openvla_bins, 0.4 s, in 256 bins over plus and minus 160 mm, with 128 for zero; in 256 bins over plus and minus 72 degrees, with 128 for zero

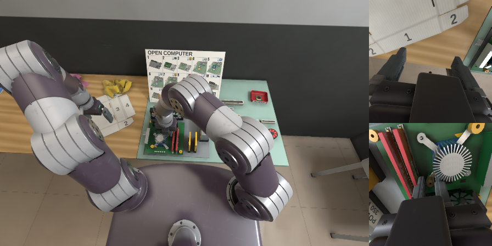R -86 53 842, 1 49 87, -100 -4 3, 21. L -401 -20 758, 0 48 88, 100 5 -2, 94. Base. Camera 807, 0 -48 -88

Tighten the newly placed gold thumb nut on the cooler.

128 128 128 128 105 87 0 128 128 128 128 128 128 255 128 128 128
